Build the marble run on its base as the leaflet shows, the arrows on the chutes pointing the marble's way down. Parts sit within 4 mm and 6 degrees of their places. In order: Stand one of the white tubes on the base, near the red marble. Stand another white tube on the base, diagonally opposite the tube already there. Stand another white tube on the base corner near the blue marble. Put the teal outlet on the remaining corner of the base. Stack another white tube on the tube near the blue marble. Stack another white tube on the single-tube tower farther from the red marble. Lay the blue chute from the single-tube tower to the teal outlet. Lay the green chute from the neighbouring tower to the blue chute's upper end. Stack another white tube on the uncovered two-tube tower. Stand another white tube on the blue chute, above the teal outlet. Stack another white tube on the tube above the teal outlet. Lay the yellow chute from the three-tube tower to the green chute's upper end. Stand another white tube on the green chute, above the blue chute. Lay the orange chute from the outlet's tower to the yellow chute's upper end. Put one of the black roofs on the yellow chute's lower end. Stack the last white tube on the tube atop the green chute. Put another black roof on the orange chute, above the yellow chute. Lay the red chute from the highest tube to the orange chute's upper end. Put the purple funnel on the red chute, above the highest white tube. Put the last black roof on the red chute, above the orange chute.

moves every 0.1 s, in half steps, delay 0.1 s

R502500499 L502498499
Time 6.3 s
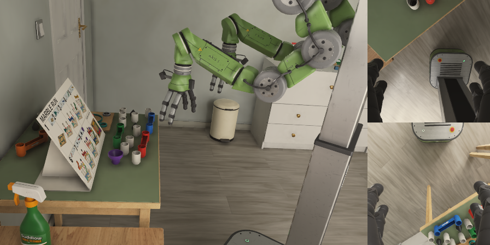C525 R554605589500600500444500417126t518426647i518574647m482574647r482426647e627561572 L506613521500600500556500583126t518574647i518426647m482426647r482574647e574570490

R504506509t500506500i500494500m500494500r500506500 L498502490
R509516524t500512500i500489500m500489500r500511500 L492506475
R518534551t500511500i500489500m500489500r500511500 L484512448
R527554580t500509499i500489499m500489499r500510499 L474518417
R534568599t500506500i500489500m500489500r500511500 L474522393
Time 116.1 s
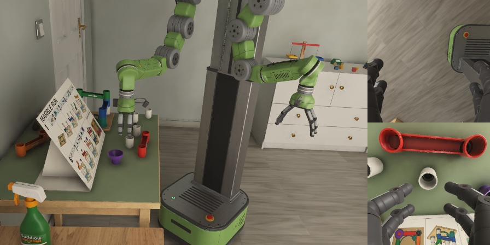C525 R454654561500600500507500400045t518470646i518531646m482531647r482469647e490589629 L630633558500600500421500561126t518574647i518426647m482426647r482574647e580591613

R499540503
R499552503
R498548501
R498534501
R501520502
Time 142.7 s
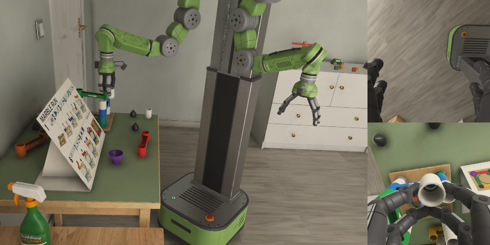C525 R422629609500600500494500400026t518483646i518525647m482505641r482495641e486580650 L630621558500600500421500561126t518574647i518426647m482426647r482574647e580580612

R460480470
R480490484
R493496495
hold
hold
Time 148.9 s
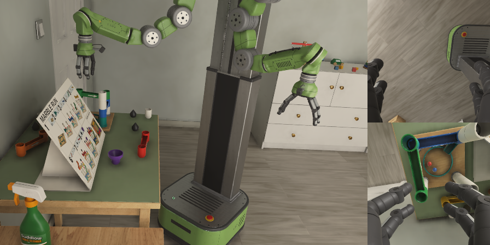C525 R397616625500600500494500400046t519469646i518531647m482531646r482469646e468571649 L630621557500600500421500562126t518574647i518426647m482426647r482574647e580580611

B534515482
B542518478
B549521474
B554523471
B558524470
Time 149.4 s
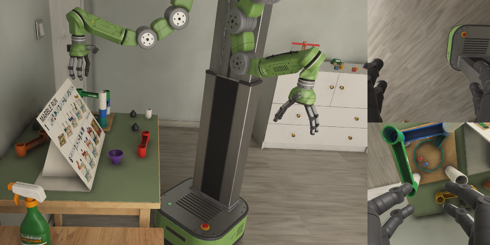C525 R391616617500600500487500401046t519469646i518531647m482531646r482469646e463571636 L618621533500600500426500567126t518574647i518426647m482426647r482574647e572580591

B560525469
B561526468
B561526467
B560525468
B556524470
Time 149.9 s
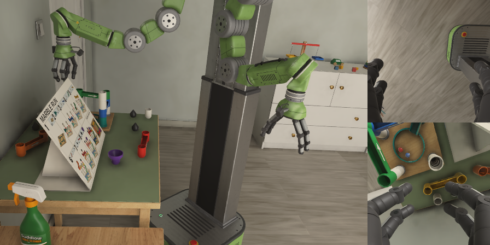C525 R378616604500600500476500403046t519469646i518531647m482531646r482469646e452571616 L595621495500600500434500575126t518574647i518426647m482426647r482574647e556580558

B551522473
B545519476
B538516480
B530513484
B522510489
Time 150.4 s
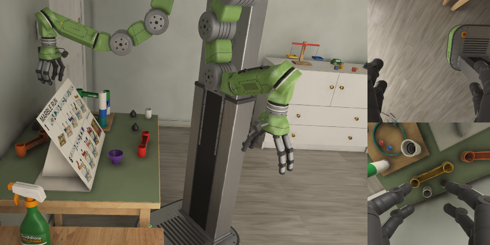C525 R367617594500600500467500406046t519469646i518531647m482531646r482469646e442571600 L573622466500600500441500581126t518574647i518426647m482426647r482574647e539580532

B513506493
hold
hold
hold
hold
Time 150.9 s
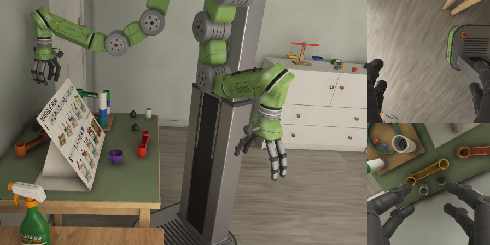C525 R364616593500600500465500406046t519469646i518531647m482531646r482469646e440571596 L567621459500600500443500582126t518574647i518426647m482426647r482574647e535580526

hold
hold
hold
hold
hold
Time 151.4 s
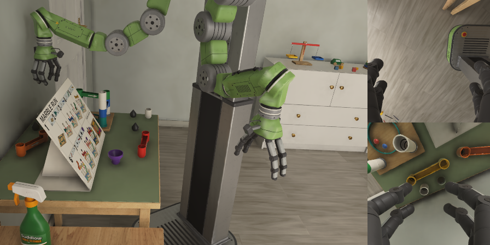C525 R364617593500600500465500406046t519469646i518531647m482531646r482469646e439570596 L567621459500600500443500582126t518574647i518426647m482426647r482574647e535580526

hold
R503514500500504500500t500501500i500498500m500499500r500501500
R501534496500514500500
R501558493500534500500t500509498i500486497m500487497r500513498
R500568492500556500500t500502500i500498500m500498500r500501500
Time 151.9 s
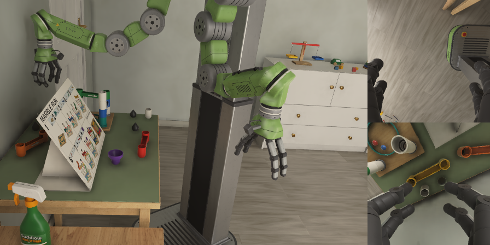C525 R364619593501600500463500407045t519470646i518531647m482530646r482469646e439572596 L567621460500600500443500582126t518574647i518426647m482426647r482574647e535580526

R501570493500572500500t500506499i500492498m500492499r500508499
R503566494500578503500t500498501i500504501m500503501r500497501
R506564494500582503500
R504564493500580503500m500504501
R503568494500572503500
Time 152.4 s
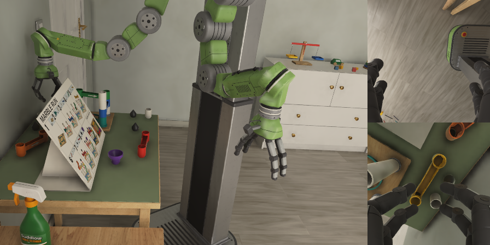C525 R364636591501600500420501440034t519475646i518524646m482524646r482475646e441576595 L567621459500600500443500582126t518574647i518426647m482426647r482574647e535580526

R503568494499562501500
R503556494500542500500
R501538496500520500500
R503520497500506503500
hold
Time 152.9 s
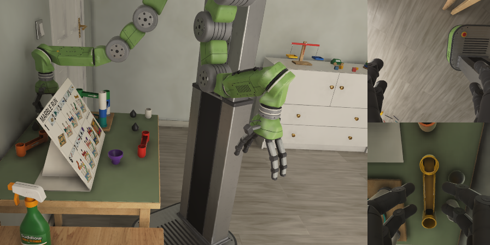C525 R364653589501600500401501489038t519473646i518527646m482527646r482473646e440577594 L567621459500600500443500582126t518574647i518426647m482426647r482574647e535580526

hold
R501496501500500500500
hold
hold
R501522501
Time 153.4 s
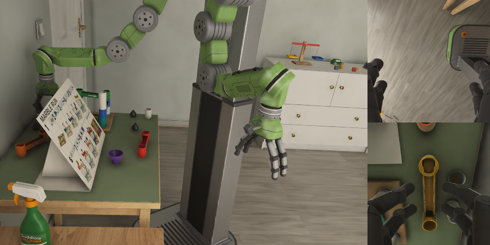C525 R364654589500600500401500489038t519473646i518527646m482527646r482473646e440577594 L567621459500600500443500582126t518574647i518426647m482426647r482574647e535580526

R501544501500502500500
R501556501
R500550500
R500538500
R500522500
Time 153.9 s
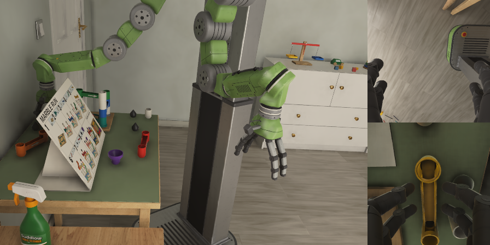C525 R364664589501600500400501490038t519473646i518527646m482527646r482473646e437575594 L567621459500600500443500582126t518574647i518426647m482426647r482574647e535580526

R501510501
R504506501
hold
hold
R500498500
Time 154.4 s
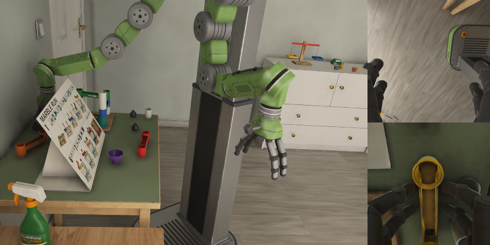C525 R364668589500600500400500490038t519473646i518527646m482527646r482473646e435574594 L567621459500600500443500582126t518574647i518426647m482426647r482574647e535580526

hold
hold
Rt500502500i500498500m500498500r500502500
Rt500508500i500492500m500492500r500508500
Rt500512500i500489500m500488500r500511500
Rt500505500i500495500m500495500r500505500
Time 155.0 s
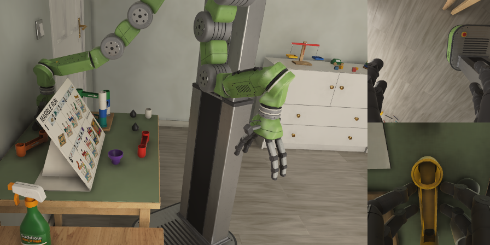C525 R364668589500600500400500490029t519478646i518523646m482523647r482477646e435574594 L567621459500600500443500582126t518574647i518426647m482426647r482574647e535580526

Rt500508497i500487496m500487496r500513496
Rt500519491i500471486m500472486r500528487
Rt500530483i500458474m500458474r500541474
Rt500530483i500458473m500458473r500542473
R503496500
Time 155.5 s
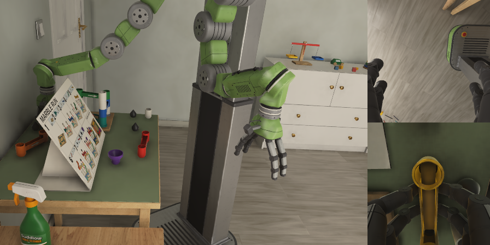C525 R364668589500600500400500490018t519483645i518517645m482517645r482483645e435574594 L567621459500600500443500582126t518574647i518426647m482426647r482574647e535580526

R503484500r500541475
R503466503
R505438513
R506414525500502500500
R515400539
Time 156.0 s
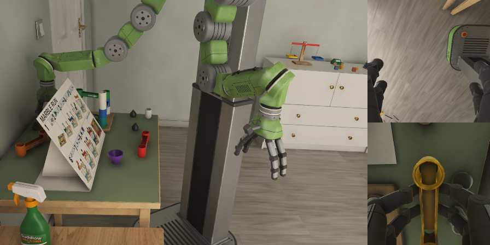C525 R364659591500600500400500490018t519484645i518518645m482517645r482483645e438576595 L567621459500600500443500582126t518574647i518426647m482426647r482574647e535580526

R524398550500502500500
R535400553500502500500
R542406554500504497500
R545418551
R542430546
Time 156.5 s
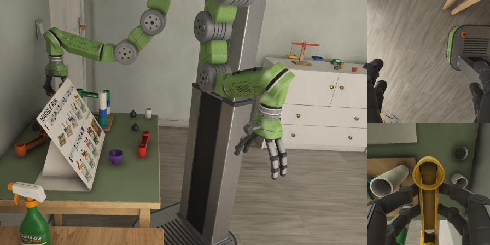C525 R372634603499600500400499493018t519484645i518518645m482517645r482483645e448580599 L567621460500600500443500582126t518574647i518426647m482426647r482574647e535580526

R533450532501500499500
R520468519
R510486510
hold
hold
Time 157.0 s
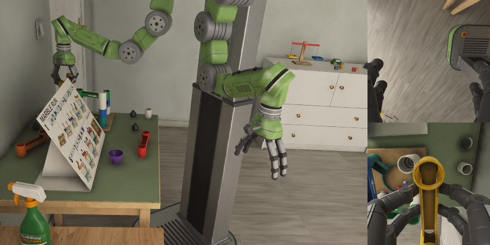C525 R378625609499600500400499493018t519484645i518518645m482517645r482483645e452579601 L567621459500600500443500582126t518574647i518426647m482426647r482574647e535580526

hold
R507500501
R516502501
R523506502
R526508502
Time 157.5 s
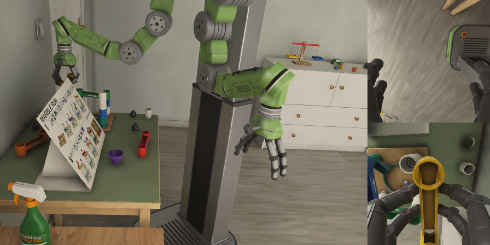C525 R379625609500600500400500493018t519484645i518518645m482517645r482483645e453580601 L567621459500600500443500582126t518574647i518426647m482426647r482574647e535580526

R526508502
R523508502
R523510502
R521510501
R518510501501498499500
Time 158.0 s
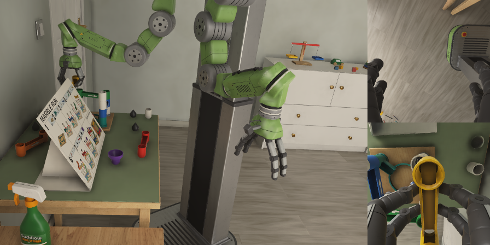C525 R385628610500600500400500493018t519484645i518518645m482517645r482483645e459582600 L567621459500600500443500582126t518574647i518426647m482426647r482574647e535580526

R516508501
R513508501
R510508501
R504506501
R504506501
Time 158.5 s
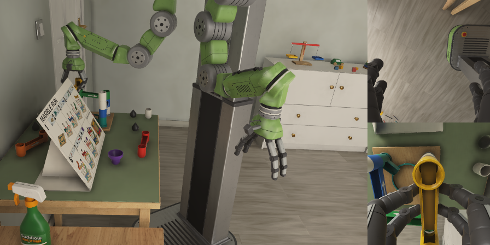C525 R388630610500600501400500492018t519484645i518518645m482517645r482483645e462583600 L567621459500600500443500582126t518574647i518426647m482426647r482574647e535580526

R503508500
R503514500
R500516500500500503500
R501516501
R504522501
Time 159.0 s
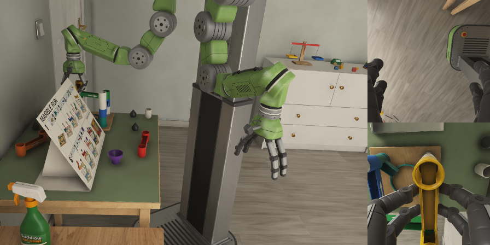C525 R388634610500600501400500492018t519484645i518518645m482517645r482483645e463584600 L567621459500600500443500582126t518574647i518426647m482426647r482574647e535580526

R504528501
R506528503
R506528503
hold
hold
